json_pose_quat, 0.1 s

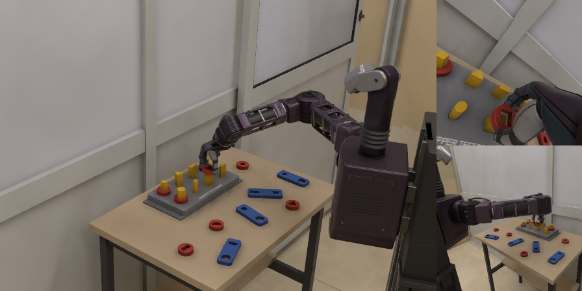R 528 -338 84, -2 -1 -100, 74 -68 -1, 38, tips 12 13 104, 20 63 105, 5 63 105, -8 35 47, -18 35 43. Base. Camera 111 1399 1051, 20 -87 -44, -97 -24 5
{"arm": {"position": [0.528, -0.338, 0.084], "rotation": [0.000, -0.916, -0.402, 0.009], "gripper": 0.038, "thumb": [0.012, 0.013, 0.104], "index": [0.020, 0.063, 0.105], "middle": [0.005, 0.063, 0.105], "ring": [-0.008, 0.035, 0.047], "little": [-0.018, 0.035, 0.043]}, "base": [0.000, 0.000, 0.000]}

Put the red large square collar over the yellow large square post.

{"arm": {"position": [0.528, -0.338, 0.077], "gripper": 0.024, "thumb": [0.013, 0.028, 0.102], "index": [0.019, 0.057, 0.104], "middle": [0.005, 0.056, 0.103]}}
